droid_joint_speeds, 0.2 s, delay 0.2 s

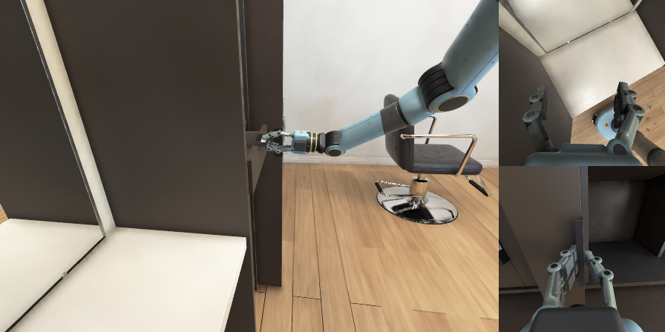R joints -10 43 55 13 44 -57, 451 -620 963, 100 -1 3, -3 0 100, 8. L joints 41 7 85 25 -99 156, 640 224 1118, 42 -30 -85, -51 -86 5, 104. Torso joints 593. Camera 343 207 1244, 18 -89 -41, -98 -17 -5

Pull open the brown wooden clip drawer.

[-0.59, 0.15, 0.27, 0.55, 0.24, -0.32, 1.00, 0.00, 0.00, 0.00, 0.00, 0.00, 0.00, 0.00, 0.000]
